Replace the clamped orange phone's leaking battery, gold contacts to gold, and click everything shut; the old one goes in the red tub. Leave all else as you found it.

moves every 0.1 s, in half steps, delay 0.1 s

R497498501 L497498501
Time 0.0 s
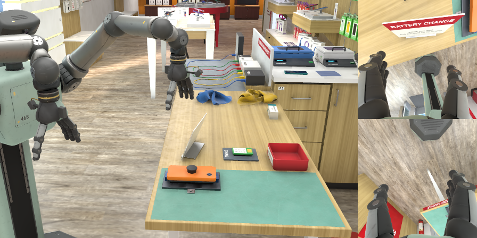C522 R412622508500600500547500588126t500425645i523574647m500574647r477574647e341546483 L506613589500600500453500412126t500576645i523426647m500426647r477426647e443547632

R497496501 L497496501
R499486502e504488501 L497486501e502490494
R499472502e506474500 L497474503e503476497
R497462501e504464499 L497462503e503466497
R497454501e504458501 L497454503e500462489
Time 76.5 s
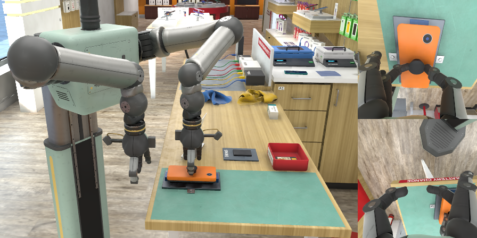C522 R476642493500600500506500600036t500472629i523594637m500526631r477594637e429542444 L517650521500600500492500400026t500522643i523419644m500478645r477420645e549547579

L499492502
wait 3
Lt500468484m500546472
Lt500488496m500518494
Lt500501500m500500501
hold
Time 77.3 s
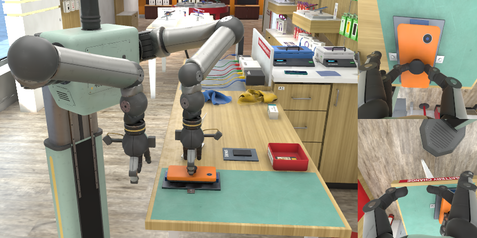C522 R475641493500600500506500600036t500472629i523594637m500526631r477594637e429542444 L517649521500600500492500400027t500523643i523419644m500478645r477420645e549547579

Lm500500499
Lt500500499m500501499
Lt500502500m500500499
Lt500507500i500493496m500496499r500492496
Lt500513501i500488492m500490500r500487492
L497498503t500511501i500487492m500489500r500487492
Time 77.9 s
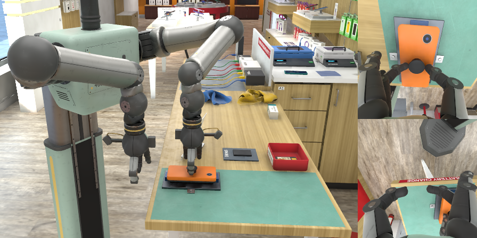C522 R475642493500600500506500600036t500472629i523594637m500526631r477594637e429542444 L517649521501600500492500400038t500528644i523416643m500472646r477417643e549546579

Li500488491m500493501r500488492
Li500490492r500489491
L499498502i500495496r500492493
L499488502i500492493
L499472502i500493494
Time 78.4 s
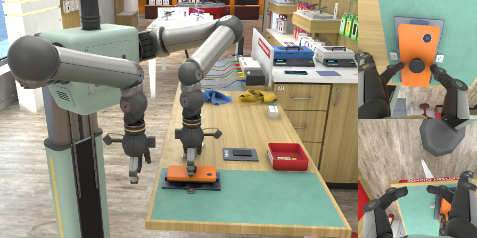C522 R475642493500600500506500600036t500472629i523594637m500526631r477594637e429542444 L517648521500600500492500400056t500537644i523403634m500463647r477402633e549545579

L499450504i500496496
L497432508e492454516
L492418516r500496497e483428524
L487414525e482428532
L481420536e488446538
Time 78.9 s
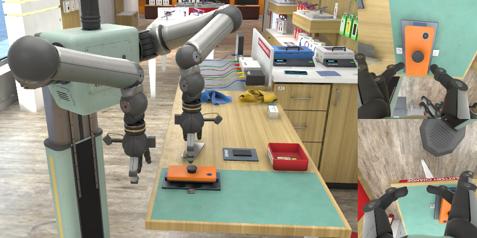C522 R476642493500600500506500600036t500472629i523594637m500526631r477594637e429542444 L516631523501600500492500400056t500537645i523397629m500463647r477402633e546531586

L481434542r500496496e488450540
L484460539e486454533
L483482534r500496497e491474524
L486504527r500497498
L489516517r500496497
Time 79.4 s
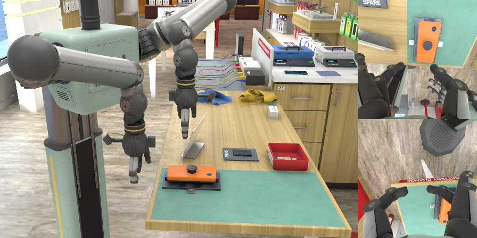C522 R475642493500600500506500600036t500472629i523594637m500526631r477594637e429542444 L511620533501600500492500400056t500537645i523397629m500463647r477398630e544522594

L495514509r500499499
hold
hold
hold
hold
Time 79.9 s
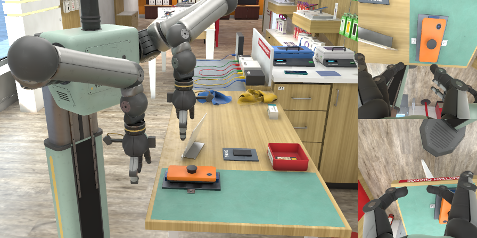C522 R475642493500600500506500600036t500472629i523594637m500526631r477594637e429542444 L511622534500600500492500400056t500537645i523397629m500463647r477398629e545523594

hold
hold
hold
hold
hold
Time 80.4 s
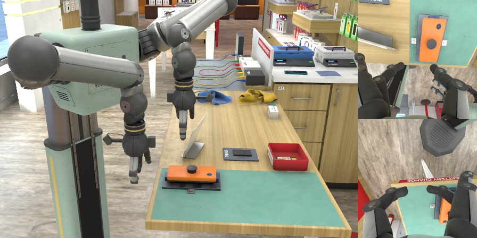C522 R475642493500600500506500600036t500472629i523594637m500526631r477594637e429542444 L511622534500600500492500400056t500537645i523397629m500463647r477398629e545523594

done
